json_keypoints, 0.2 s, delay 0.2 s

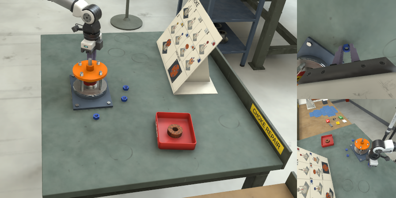R 735 35 28, 0 0 -100, 68 74 0, 21. Base. Camera 323 -1219 896, 39 68 -62, 90 -43 10
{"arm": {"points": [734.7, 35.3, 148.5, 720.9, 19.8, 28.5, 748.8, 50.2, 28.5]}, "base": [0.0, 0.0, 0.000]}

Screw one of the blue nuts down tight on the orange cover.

{"arm": {"points": [722.1, 13.3, 247.9, 719.5, 3.1, 127.9, 725.1, 22.3, 127.9]}}
